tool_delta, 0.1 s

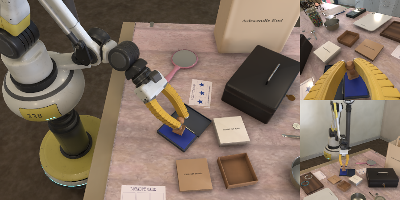R 82 654 416, 64 59 -49, -61 0 -79, 20. Camera 739, -1 79 61, 100 2 0

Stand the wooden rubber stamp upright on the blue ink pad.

R496502502500500500496
